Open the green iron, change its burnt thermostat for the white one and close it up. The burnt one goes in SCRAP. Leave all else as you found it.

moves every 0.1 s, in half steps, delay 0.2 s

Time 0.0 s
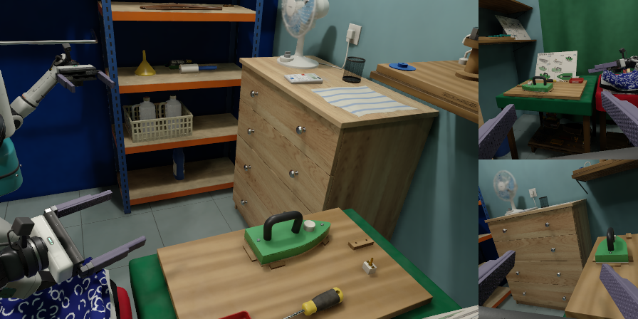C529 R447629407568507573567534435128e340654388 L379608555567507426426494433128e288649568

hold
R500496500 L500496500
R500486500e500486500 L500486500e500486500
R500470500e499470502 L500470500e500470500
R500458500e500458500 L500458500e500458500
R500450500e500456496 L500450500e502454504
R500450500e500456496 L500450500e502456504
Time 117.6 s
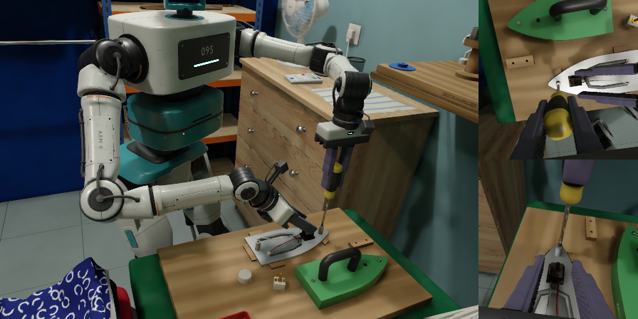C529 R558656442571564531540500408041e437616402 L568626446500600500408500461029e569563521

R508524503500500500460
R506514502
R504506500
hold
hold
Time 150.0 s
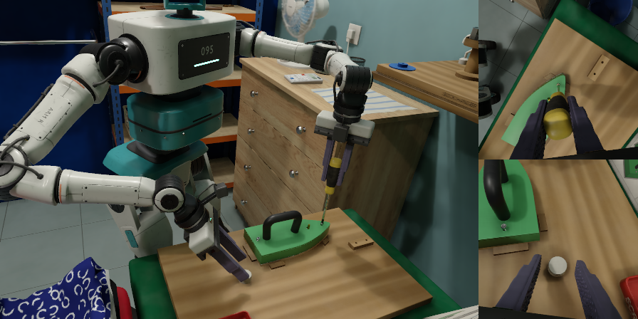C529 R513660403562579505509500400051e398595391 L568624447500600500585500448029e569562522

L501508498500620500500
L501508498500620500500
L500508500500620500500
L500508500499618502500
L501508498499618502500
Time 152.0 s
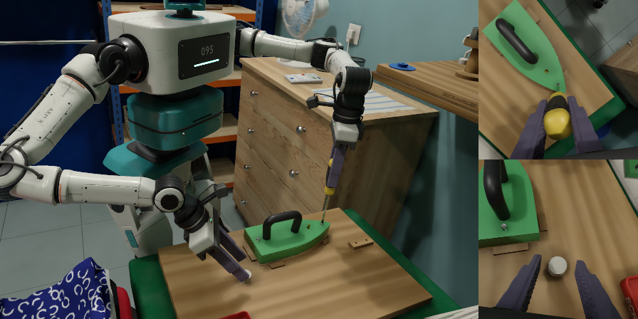C529 R513660403562579505509500400051e398595391 L568624447500600500526500597029e569560521

L500488500500456500500
L500492500500406500500
L499498497500386500500
L501500498500384500500
L501500498500384500500
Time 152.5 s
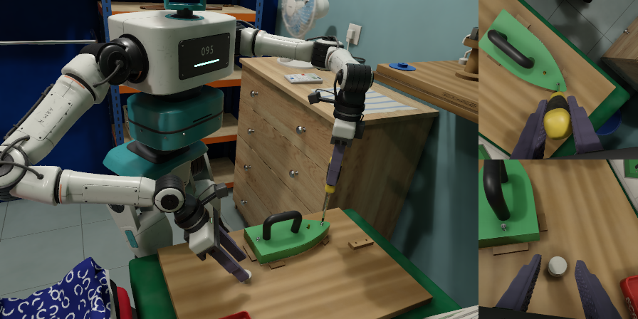C529 R513660403562579505509500400051e398595391 L568622447500600500520500598029e569559522

L501500498500382500500
L500500500500382500500
L500500500500384500500
L502498501500384500500
L502498501500382500500
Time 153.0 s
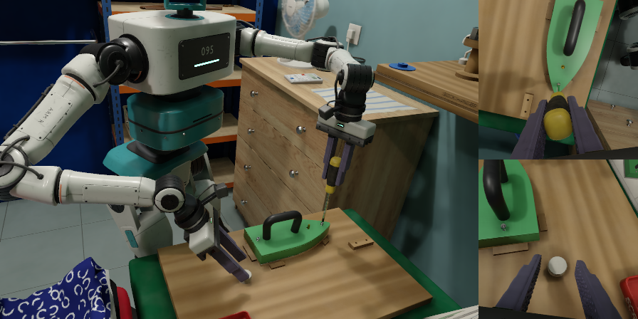C529 R513660403562579505509500400051e398595391 L568622446500600500422500562029e569559521

L500500500500382500500e502494501
L500500500500382500500
L502500501501382498500
L502500501501384498500
L500500500500384500500
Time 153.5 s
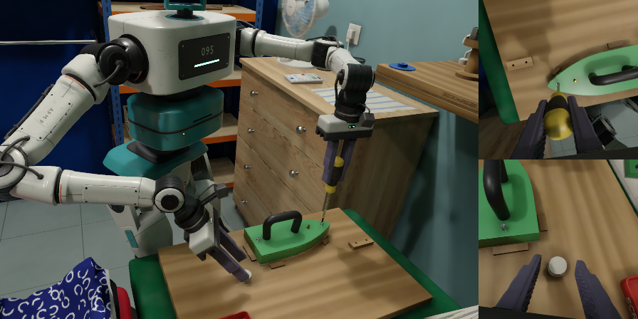C529 R513660403562579505509500400051e398595391 L568622447499600500410499457029e569559522

L499500502500382500500
L501500503500382500500
L499498502500382500500
L500498500500382500500
L500500500500384500500
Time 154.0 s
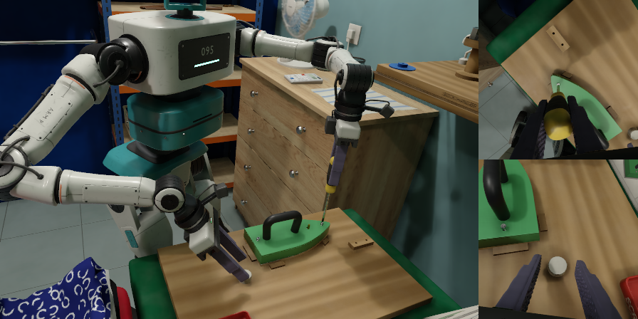C529 R513660403562579505509500400051e398595391 L569622447500600500498500400029e569559522

L497500501500384500500
L497500501502390501500
L500500500502432501500
L500500500500476500500
hold
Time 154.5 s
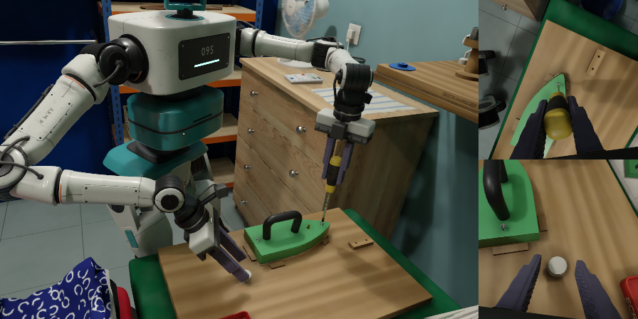C529 R513660403562579505509500400051e398595391 L568622447500600500588500452029e569560522

hold
L500510500
L500518500500506500500
L500514500500548500500
L500508500499594502500
